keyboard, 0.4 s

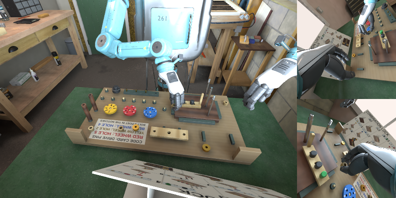R 93 415 429, 3 100 -6, 31 -7 -95, 12, tips 15 33 124, 24 59 125, 6 61 125. L 322 319 337, 0 100 0, 89 0 45, 42, tips 15 -18 125, 24 -75 126, 6 -75 125. Base. Camera 1306, -2 66 75, 100 3 0

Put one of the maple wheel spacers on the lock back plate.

R> d69 r49 w18 q2 x12
